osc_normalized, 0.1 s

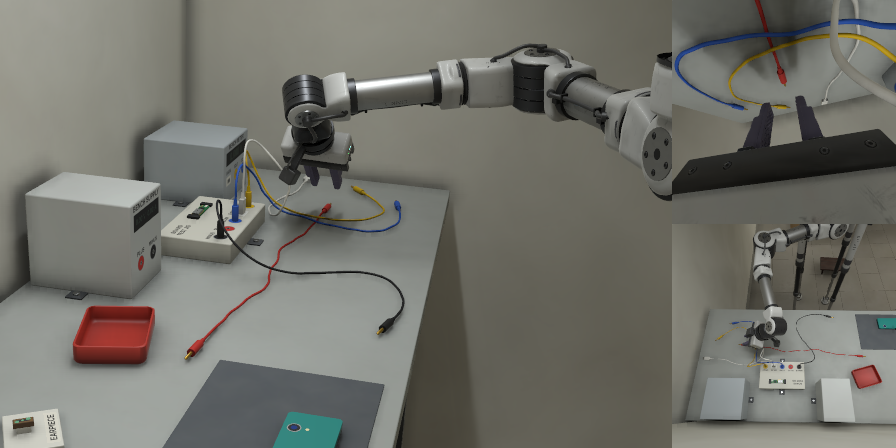R 813 -313 67, 5 -66 -75, 100 8 0, 30. Camera 303 1064 524, 31 -89 -34, -93 -35 6

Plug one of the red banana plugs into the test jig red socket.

[0.002, -0.012, -0.036, 0.000, 0.000, 0.000, 0.45]
